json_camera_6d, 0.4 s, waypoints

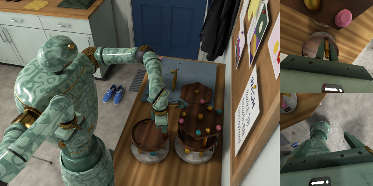R -252 193 912, 5 70 71, -41 67 -63, 110. L 111 157 1015, 19 70 69, -10 71 -70, 15. Base. Camera 1016, -5 -70 -71
{"right": {"position": [-0.252, 0.193, 0.912], "rotation": [0.913, 0.257, -0.317, -0.405, 0.665, -0.627], "gripper": 0.110}, "left": {"position": [0.111, 0.157, 1.015], "rotation": [0.977, -0.064, -0.205, -0.100, 0.711, -0.696], "gripper": 0.015}, "base": [0.000, 0.000, 0.000]}

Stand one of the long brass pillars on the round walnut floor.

{"right": {"position": [-0.252, 0.193, 0.912], "rotation": [0.913, 0.257, -0.317, -0.405, 0.665, -0.627], "gripper": 0.110}, "left": {"position": [0.111, 0.158, 1.016], "rotation": [0.976, -0.065, -0.206, -0.100, 0.712, -0.695], "gripper": 0.034}, "base": [0.000, 0.000, 0.000]}
